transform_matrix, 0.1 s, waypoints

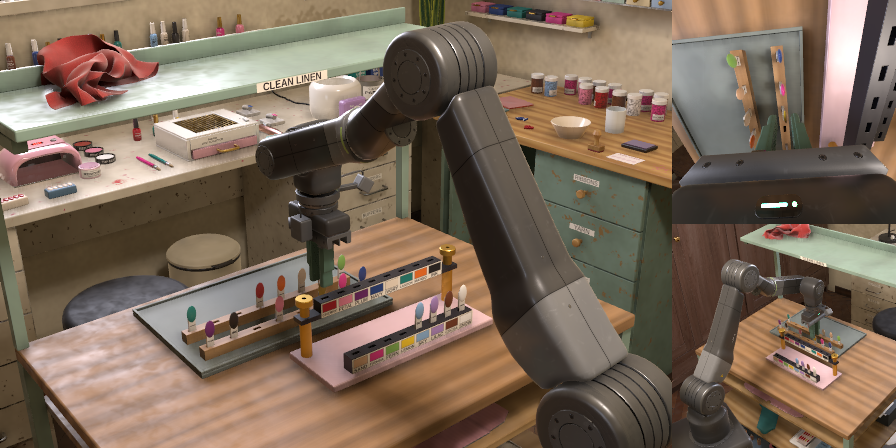R 623 147 79, 0 0 -100, -96 -29 0, 19. Base. Camera -573 523 706, 87 -29 -39, -33 -94 -3
matrix: 0.289 -0.957 -0.002 0.623 -0.957 -0.289 0.000 0.147 -0.001 0.002 -1.000 0.079; gripper: 0.019
base: 0.000 0.000 0.000

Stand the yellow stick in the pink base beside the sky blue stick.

matrix: 0.288 -0.958 0.006 0.624 -0.958 -0.288 0.002 0.147 0.000 -0.006 -1.000 0.055
base: 0.000 0.001 0.000
